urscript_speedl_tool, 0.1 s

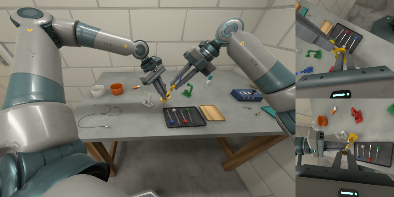R 131 252 418, -57 82 5, 81 57 -17, 20. L 94 325 426, 49 86 -12, -65 27 -71, 11. Camera 1288, 0 63 78, 100 0 0

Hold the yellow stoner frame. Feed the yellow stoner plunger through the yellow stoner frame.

speedl(in_tool([0.020, 0.010, 0.031, 0.00, 0.00, 0.00]), a=5) # right
rq_move(254) # right
speedl(in_tool([0.000, 0.000, 0.000, 0.00, 0.00, 0.00]), a=5) # left
rq_move(255) # left
